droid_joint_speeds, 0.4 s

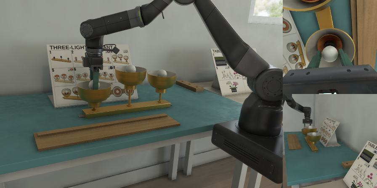R joints -55 54 53 0 73 -28, 490 495 134, 0 0 -100, -99 13 0, 51. Torso joints 379. Base. Camera -500 825 416, 84 -47 -29, -47 -88 6

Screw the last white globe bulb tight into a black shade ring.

[0.00, 0.00, -0.01, 0.00, 0.01, -2.22, 0.54, 0.000, 0.000, 0.000, 0.000]
